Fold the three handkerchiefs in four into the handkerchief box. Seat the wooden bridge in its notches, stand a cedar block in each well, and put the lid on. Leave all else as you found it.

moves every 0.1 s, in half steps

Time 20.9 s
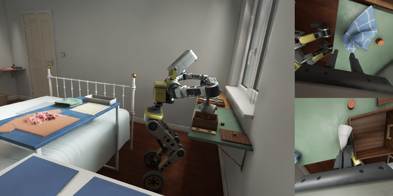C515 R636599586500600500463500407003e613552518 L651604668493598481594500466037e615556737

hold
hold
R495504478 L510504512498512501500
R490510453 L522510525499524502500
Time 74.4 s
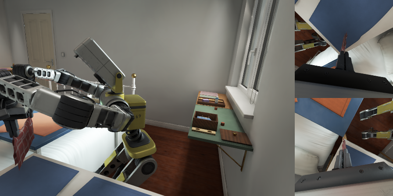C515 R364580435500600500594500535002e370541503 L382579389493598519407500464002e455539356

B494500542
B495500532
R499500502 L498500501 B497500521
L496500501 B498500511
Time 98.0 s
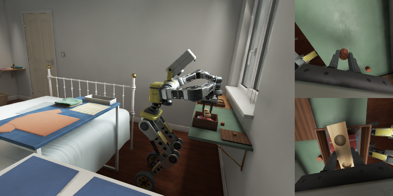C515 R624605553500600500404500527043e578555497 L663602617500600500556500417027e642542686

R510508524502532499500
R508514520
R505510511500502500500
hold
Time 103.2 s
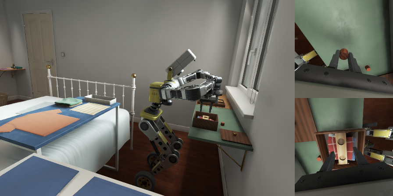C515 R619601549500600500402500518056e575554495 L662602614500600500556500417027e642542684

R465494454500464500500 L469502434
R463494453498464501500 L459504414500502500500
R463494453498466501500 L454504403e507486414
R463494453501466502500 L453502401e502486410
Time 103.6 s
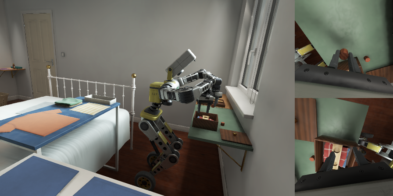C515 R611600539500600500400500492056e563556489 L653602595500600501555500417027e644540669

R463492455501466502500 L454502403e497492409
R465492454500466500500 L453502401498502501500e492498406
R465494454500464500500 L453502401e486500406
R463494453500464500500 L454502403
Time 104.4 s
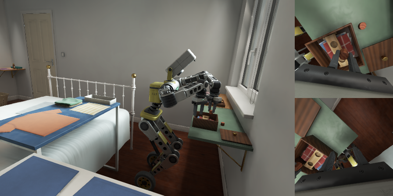C515 R595597520500600500417500445056e536563484 L635603558500600501554501416027e636541629

R463492455500466500500 L489500478
R465494454500466500500
R466494456498466501500 L500500500
R469494459498468501500
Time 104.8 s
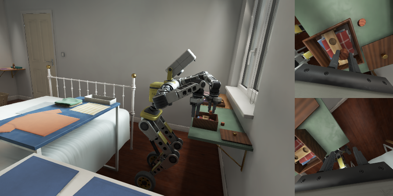C515 R586595509500600500436500423056e524565485 L633603555500600500554500416027e635542627

R476496470500476500500
R483498480501484502500
R491498490
hold
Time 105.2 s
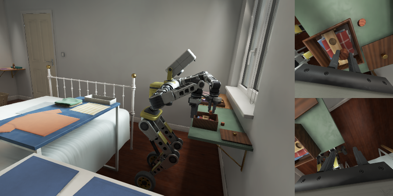C515 R583595505500600500444500417056e519567486 L633603555500600500554500416027e635542627

hold
hold
L484504488492500502500
L465508475485500505500
L452514467479500506500
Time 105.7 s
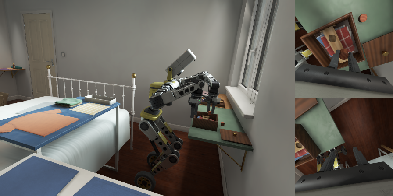C515 R583595506500600500444500417056e519567486 L630604552498600495554496416027e636542627

L448520466474500510500
L461534476472500511500
L482542489476500510500
L495538497485500507500e517518520
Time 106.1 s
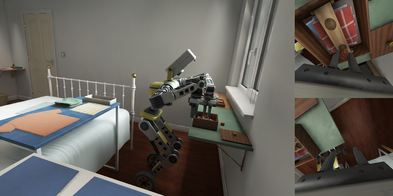C515 R583595506500600500444500417056e519567486 L621611547491597476555484418027e639547630

L500526500494500502500
L501514502
L501506504
L502502506
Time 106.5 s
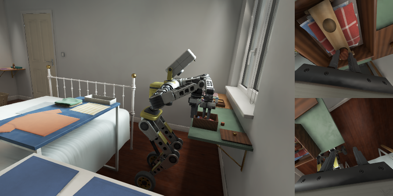C515 R583595506500600500444500417056e519567486 L621615547491596473555483418027e640548631

L502500506504500499500
L501502502515500495500
L499506496528500489500
L498510494534500488500
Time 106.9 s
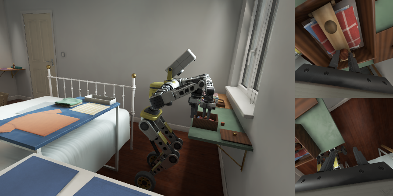C515 R583595506500600500444500417056e519567486 L622616548494599484554490417027e637547626

L499512496532500488500
L499510498520500492500
L499506498
hold
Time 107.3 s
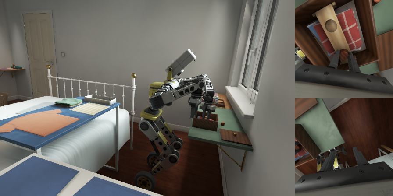C515 R583595506500600500444500417056e519567486 L621618547500600500554500416027e631548617

L500502500500500500513
hold
hold
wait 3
L500496500
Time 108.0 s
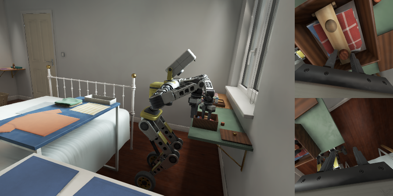C515 R583595506500600500444500417056e519567486 L621618547500600500554500416040e631548617

L500478500
R502500501 L501456502
R518502511499502498500 L502434514500504500500
R537504524500504500500 L502426533500508500500
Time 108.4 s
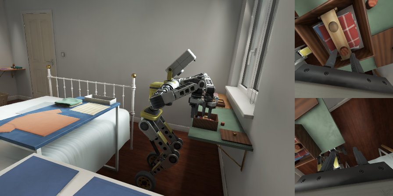C515 R585595506500600500444500417056e521566486 L621609548500600500553500415040e631544619

R558506539500508500500 L505446563500516500500
R574508549500510500497e583476491 L507474590500524500500
R582510556500512500500 L506488603501528502500e538476595
R585508558499512498500 L505490605501528502500e530480598
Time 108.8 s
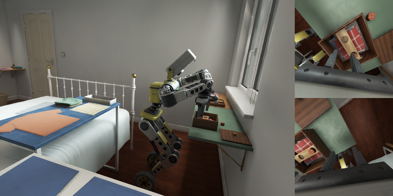C515 R600597516499600500438499422053e539561484 L623601566500600500539499408040e638537636

R585510558500512500500 L506490607500526500500
R585510558500512500500 L508490606500526500500
R585510560499512498500 L507490605502528501500
R585510558499512498500 L507492605502528501500
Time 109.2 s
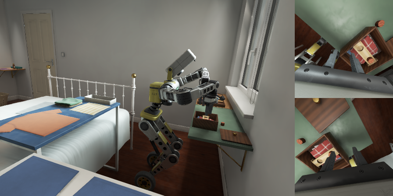C515 R619599529499600499431499428053e562558488 L624598589500600499519499402040e642535659

R585510558501512498500 L507492605502528499500
R585510558502512499497 L506492607502528499500e491510607
R584510556500512500497 L506490601502526501500e482510606
R585510558499512498500 L505492592502524501500
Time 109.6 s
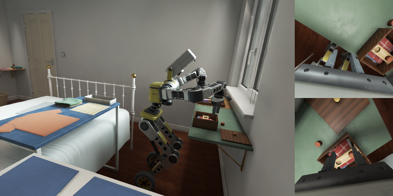C515 R638601542499600500424499435050e582557499 L626596612501600499499499400040e641538682

R585510558499512498500 L503494572500518500500
R584510556499512498500 L503496549500512500500
R581520553501512498500 L501498525502506501500
R573536547502510499500 L500500508502502501500
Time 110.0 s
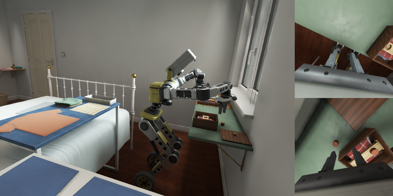C515 R654603553500600500419499441050e597558514 L626595623501600499489499401040e638542695

R547560530500506500500
R521576513
R504568501
R499548498
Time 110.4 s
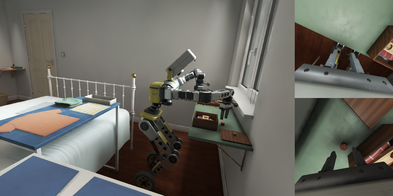C515 R663617559499600500417499444050e602565520 L626595623500600500488500401040e638542695

R499524498
hold
hold
hold
hold
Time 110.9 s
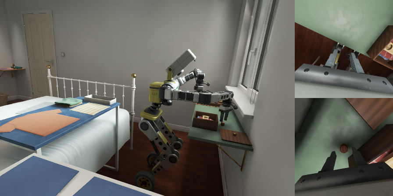C515 R663621558500600500417500444050e602566519 L626595623500600500488500401040e638542695

R500514500e500500500
R500528500
R500534500
R500530500
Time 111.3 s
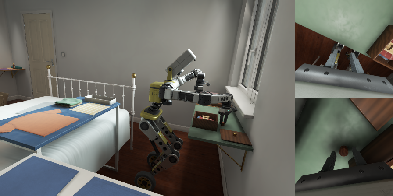C515 R663627558499600500417499444050e602568520 L626595623500600500488500401040e638541695

R502516499
R502504499500500500468
R500500500
hold
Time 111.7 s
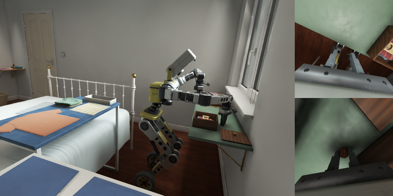C515 R663628558500600500417500444027e602569520 L626595623500600500488500401040e638541695

hold
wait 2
R500496500
R500480500
R500460500
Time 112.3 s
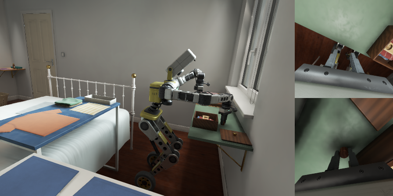C515 R663625558500600500417500444027e602568520 L626595623500600500488500401040e638541695

R500434500
R498414499
R482406497500506500500
R462414493500512500500
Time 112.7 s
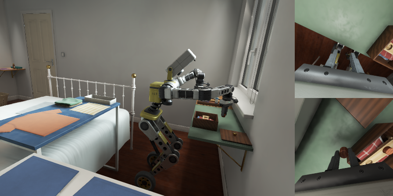C515 R660607558500600500415500447027e601560519 L627595623500600500488500401040e638541695

R429448488500522500500
R402484482500532500500
R400502481501532502500
R412504485501528502500e447494449
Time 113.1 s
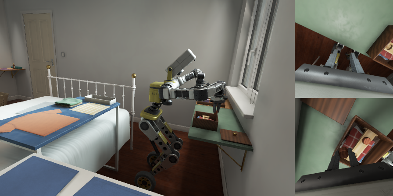C515 R640603554501600500406500466027e590556506 L626595623500600500488500401040e638541695

R434504489501522502500
R456504493501514502500 L500500500
R478502496
hold
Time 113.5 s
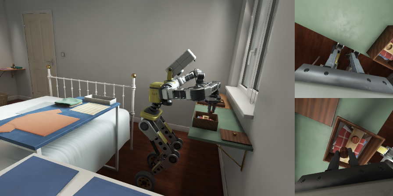C515 R632603553500600500403500475027e584556500 L626595623500600500488500401040e638542695

R500500500
hold
hold
R496504520506502498500
R491508540513502494500
